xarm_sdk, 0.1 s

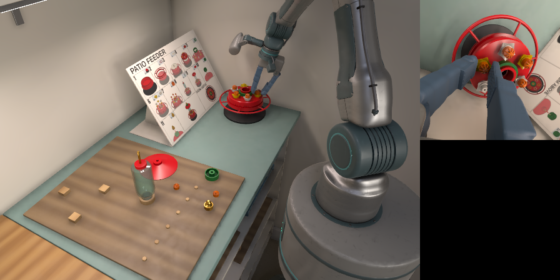R 434 -370 113, 23 8 -97, 93 26 25, 22. Base. Camera 64 645 694, 39 -69 -61, -88 -48 -1
arm.set_servo_cartesian([434.1, -370.2, 113.0, 165.8, -0.7, 105.6])
arm.set_gripper_position(209)
base.move(0.0, 0.0, 0.0)

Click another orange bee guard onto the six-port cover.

arm.set_servo_cartesian([432.5, -369.5, 123.0, 165.8, -0.8, 105.6])
base.move(0.1, 0.0, 0.0)
